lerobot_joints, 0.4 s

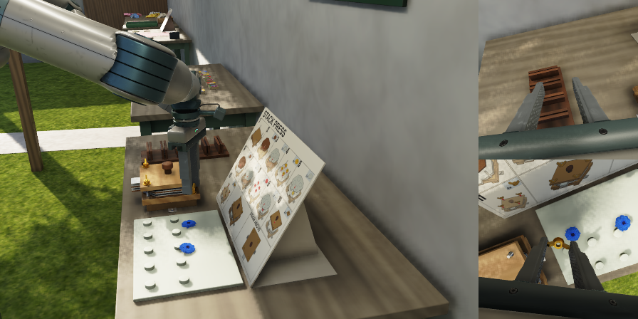R joints 69 26 -100 99 67 -75 108, 540 -88 103, 0 0 -100, -49 -87 0, 39. L joints 46 72 -90 129 -5 -53 89, 540 356 184, 76 -7 -64, -9 -100 -1, 50. Torso joints 917. Base. Camera 451 -1146 596, 19 91 -37, 98 -21 -2
{"right_j1.pos": 68.8, "right_j2.pos": 25.9, "right_j3.pos": -100.0, "right_j4.pos": 99.4, "right_j5.pos": 67.1, "right_j6.pos": -75.1, "right_j7.pos": 107.9, "right_grip.pos": 30, "left_j1.pos": 46.0, "left_j2.pos": 72.0, "left_j3.pos": -90.1, "left_j4.pos": 128.9, "left_j5.pos": -5.3, "left_j6.pos": -53.2, "left_j7.pos": 89.1, "left_grip.pos": 39, "t1.pos": 917.2, "forward.pos": 0.0, "left.pos": 0.0, "turn_left.pos": 0.0}

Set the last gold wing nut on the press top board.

{"right_j1.pos": 71.2, "right_j2.pos": 18.9, "right_j3.pos": -100.1, "right_j4.pos": 95.1, "right_j5.pos": 69.9, "right_j6.pos": -76.0, "right_j7.pos": 92.9, "right_grip.pos": 25, "left_j1.pos": 46.0, "left_j2.pos": 72.0, "left_j3.pos": -90.1, "left_j4.pos": 128.9, "left_j5.pos": -5.3, "left_j6.pos": -53.2, "left_j7.pos": 89.1, "left_grip.pos": 39, "t1.pos": 917.2, "forward.pos": 0.0, "left.pos": 0.0, "turn_left.pos": 0.0}
